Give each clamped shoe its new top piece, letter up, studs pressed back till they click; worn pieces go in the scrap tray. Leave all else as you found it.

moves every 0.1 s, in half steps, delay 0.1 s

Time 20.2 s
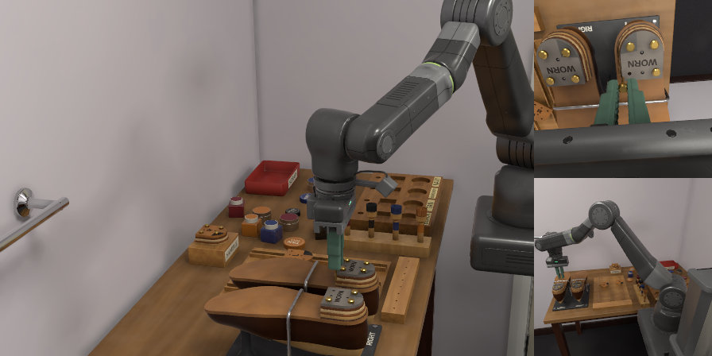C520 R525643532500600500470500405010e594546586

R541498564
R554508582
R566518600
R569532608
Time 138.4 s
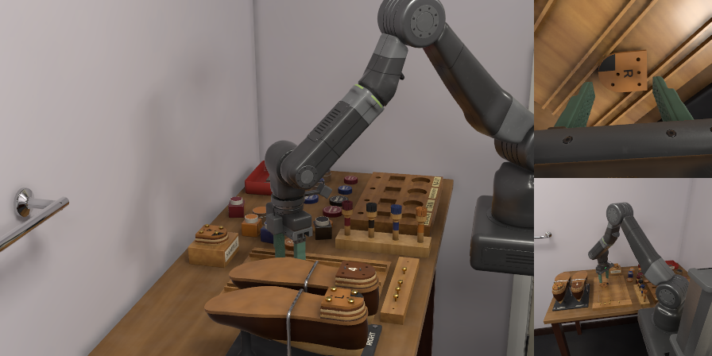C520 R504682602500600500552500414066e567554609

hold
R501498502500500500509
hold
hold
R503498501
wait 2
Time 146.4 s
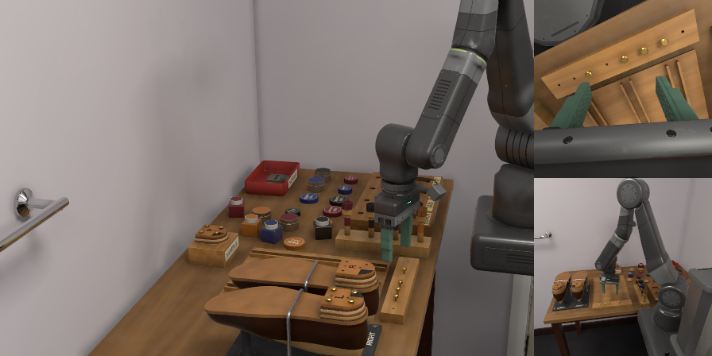C520 R563676598500600499453499412073e600533607

R528568551501460502500
R515550526501480502500
R506530508
R501512502
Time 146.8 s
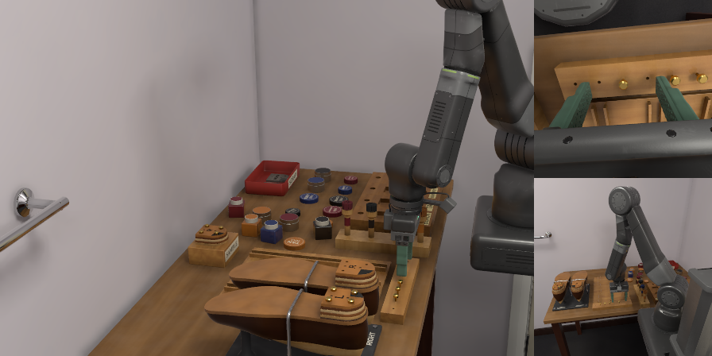C520 R566687605500600500470500405073e591539602

R500504500500500500500
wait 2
R501498502500500500460
R501498502500500500460
R501498502500500500460
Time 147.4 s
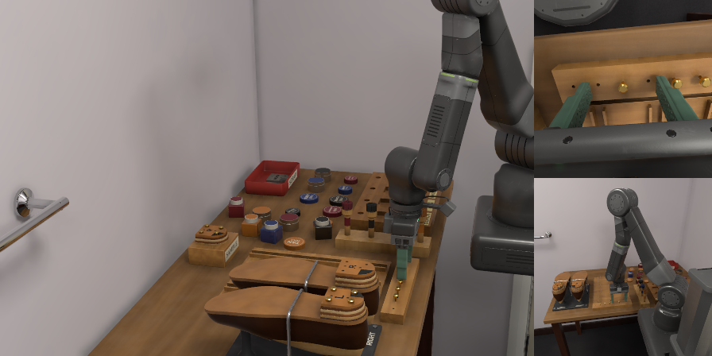C520 R566688605500600500470500405072e590540602

R501498502500500500460
R501500502500500500460
hold
hold
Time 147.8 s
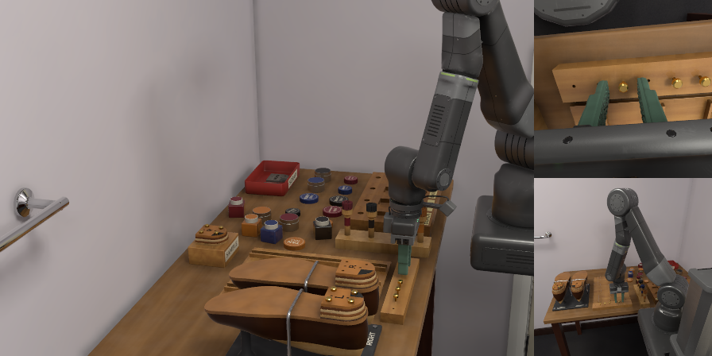C520 R566688605500600500470500405012e590540602

hold
R501498502
R501492502
R501486502
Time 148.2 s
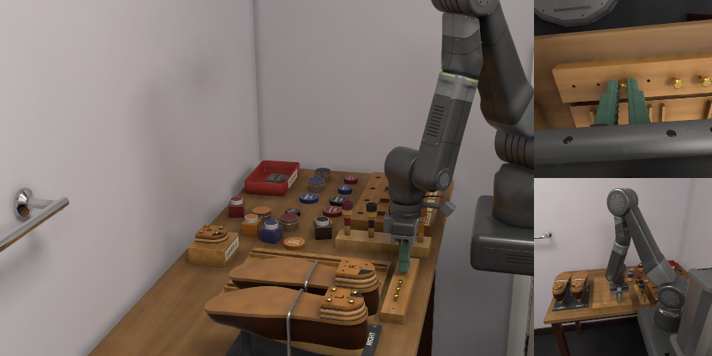C520 R566687605500600500470500405010e590539602

R501480502
R503478501
R501476502
R501474502
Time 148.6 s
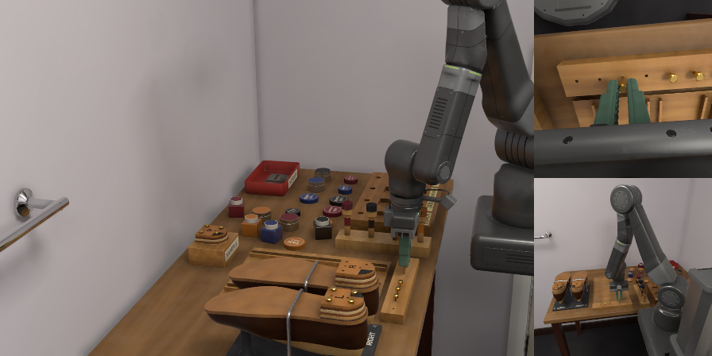C520 R566683605500600500470500405010e595536605

R501482502
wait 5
R501500502
hold
R500500500
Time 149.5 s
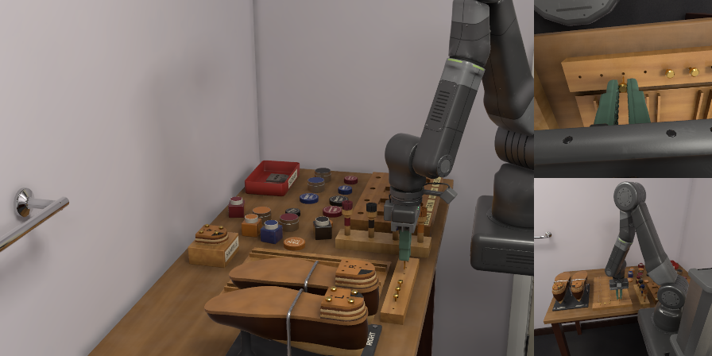C520 R566681605500600500470500405010e597535606

hold
R501500502
R501496502
R500478500
R494456492
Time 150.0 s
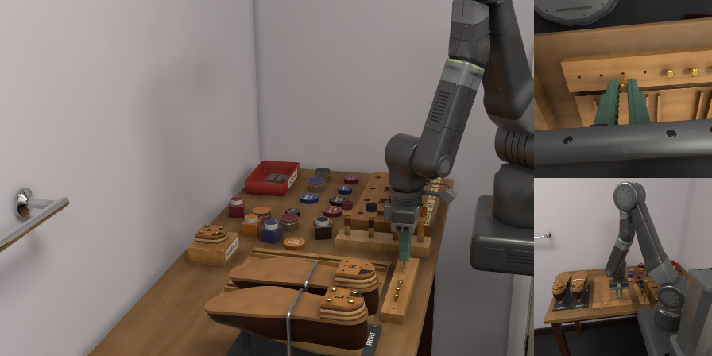C520 R566680604500600500470500405010e598534607

R477436467
R460422438
R443424413
R432430398
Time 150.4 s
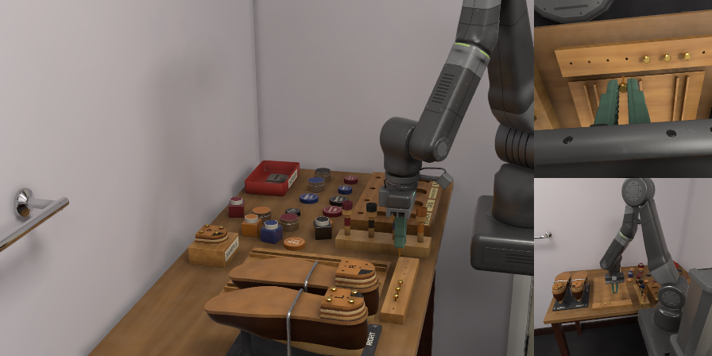C520 R560666595500600500470500405010e607529611

R427436390
R428438389
R428440389
R427444390
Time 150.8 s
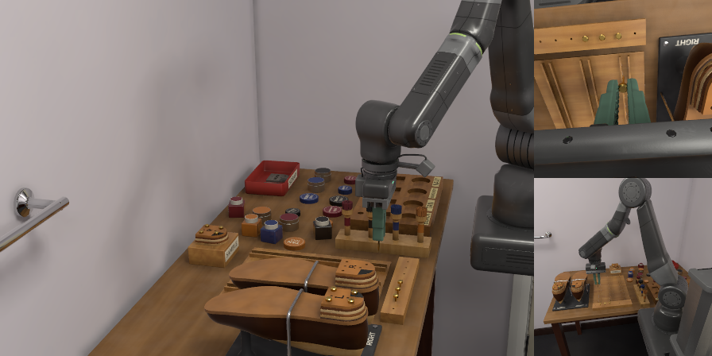C520 R545652571500600501470501405010e604533604

R428458392
R434474400
R454498430
R475518464
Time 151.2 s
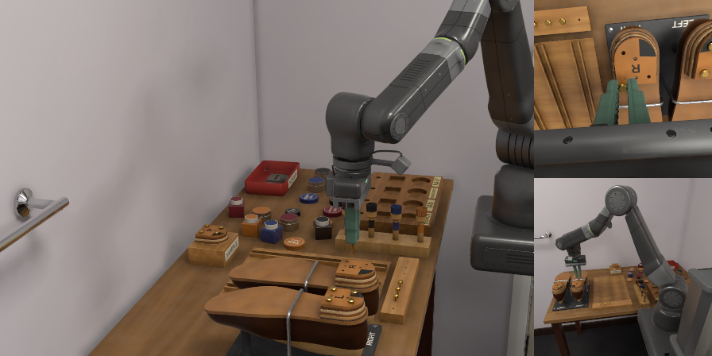C520 R530645549500600501470501405010e596541593

R492518488
R499506498
hold
hold
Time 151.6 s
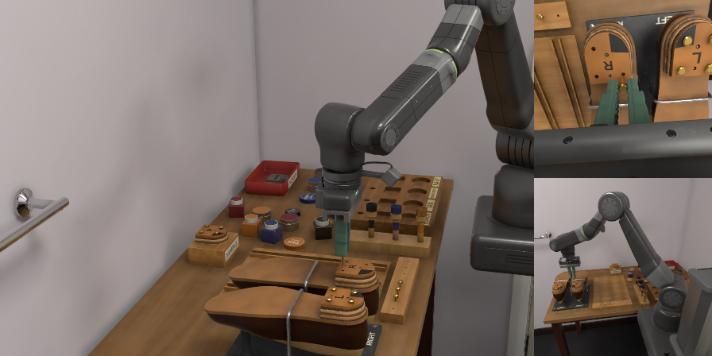C520 R528648546500600500470500405010e594542591

R501504502
R502510503
R502520503
R501528502
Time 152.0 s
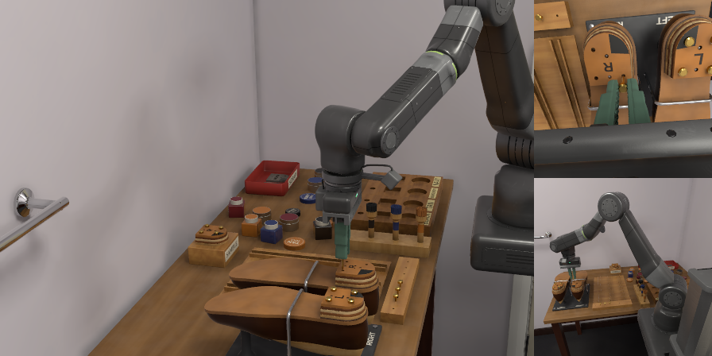C520 R528650546500600500470500405010e594543590

R503532501
R503528501
R501516502
hold
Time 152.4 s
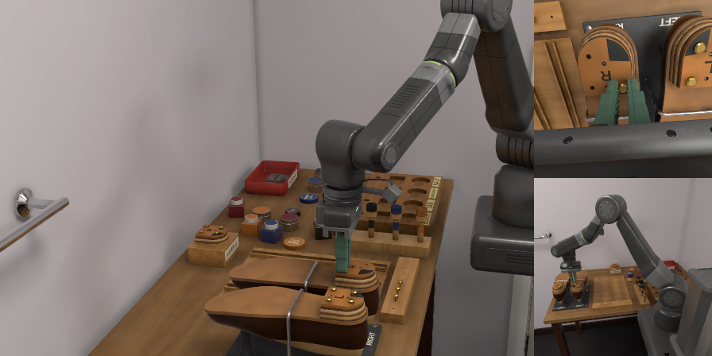C520 R528656546500600500470500405010e592545588

hold
hold
R501500502500500500510
hold
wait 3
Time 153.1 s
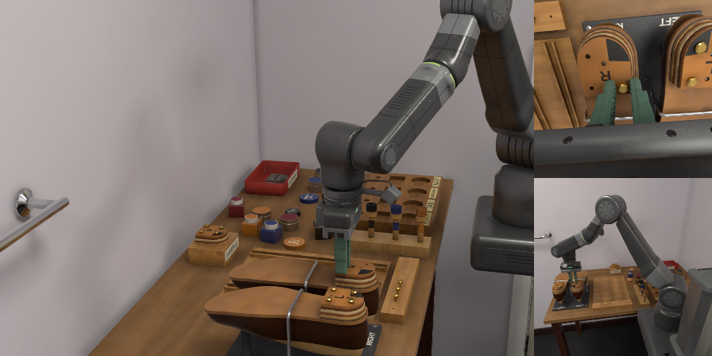C520 R528656546500600500470500405020e592545588

hold
R504486502
R505468504
R518458519
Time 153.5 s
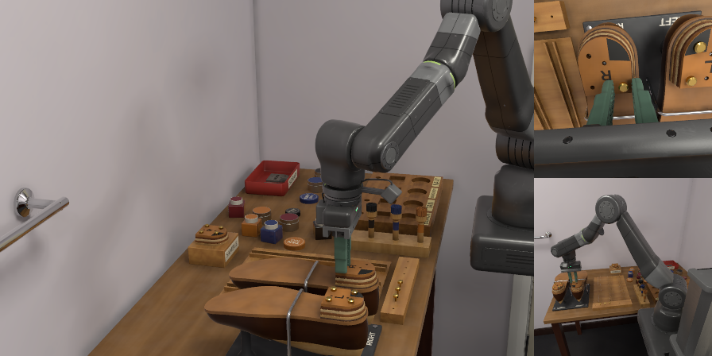C520 R528653546500600500470500405020e593544589

R542462544
R565488567
R580528581
R581566583
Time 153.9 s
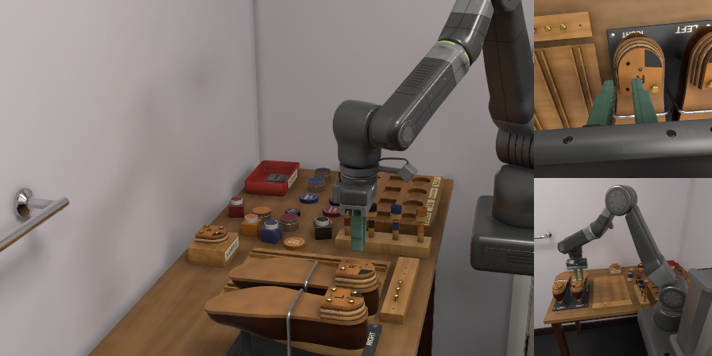C520 R540652559500600500470500405020e602536598

R574590575
R563600563
R553602553
R539596539
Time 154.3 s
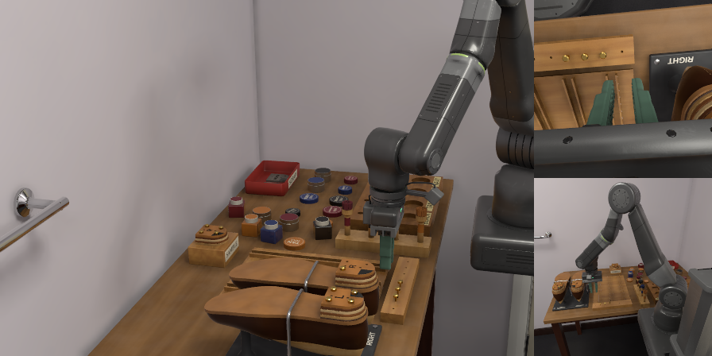C520 R554672572500600500470500405020e600537596

R524586525
R512566514
R505542507
R502520503
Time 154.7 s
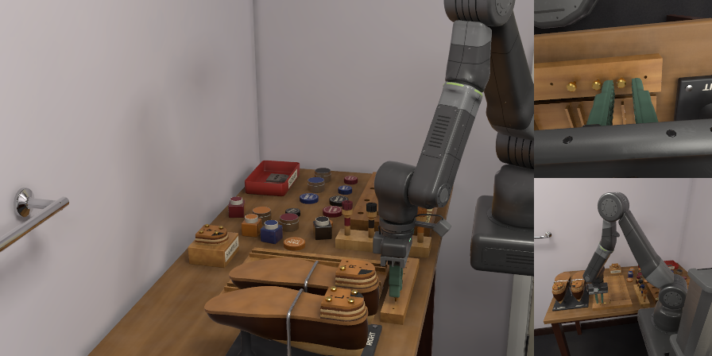C520 R557687576500600500470500405020e593544589

hold
R501500502
hold
hold
R501498502500500500481
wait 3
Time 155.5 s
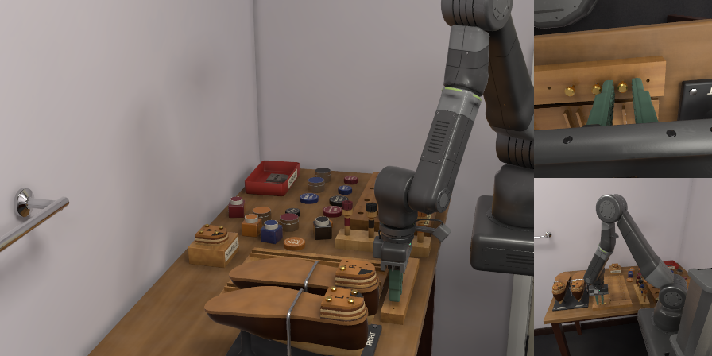C520 R557688576500600500470500405011e593545589

hold
hold
R501496502
R501490502
R501484502
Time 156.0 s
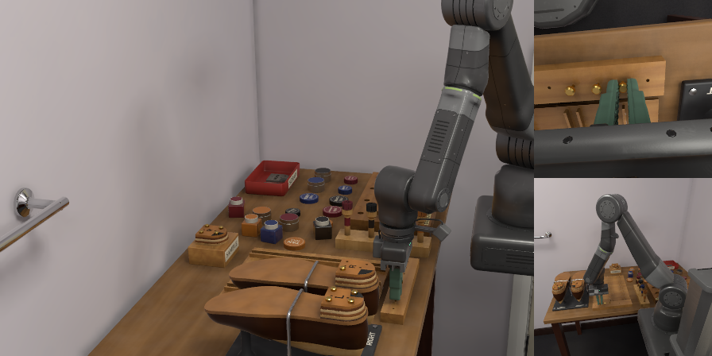C520 R557687576500600500470500405010e593544589

R501480502
R501476502
R500472500
R501478502
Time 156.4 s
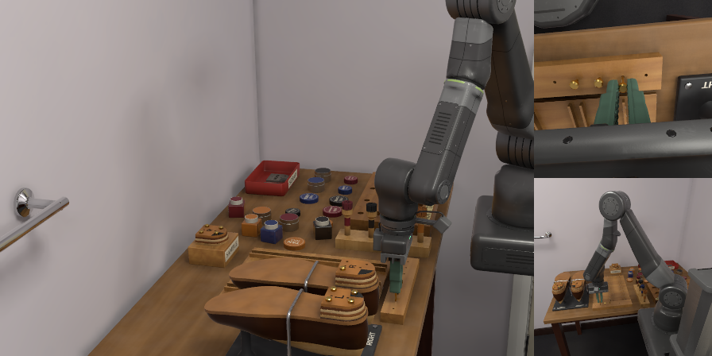C520 R557682576500600500470500405010e596541592

R501488502
hold
hold
hold
R500480500
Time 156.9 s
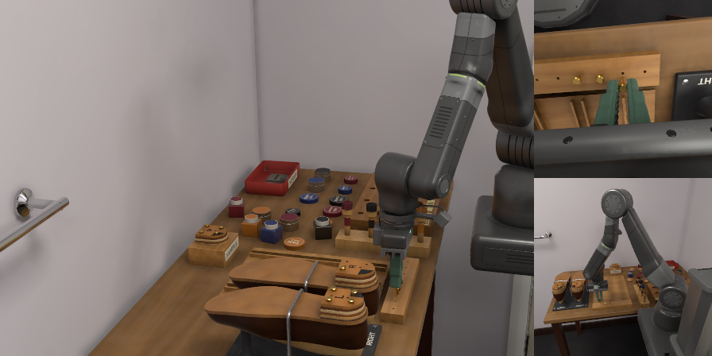C520 R557681576500600500470500405010e597540593

R498458497
R491428484
R482410471
R471402454
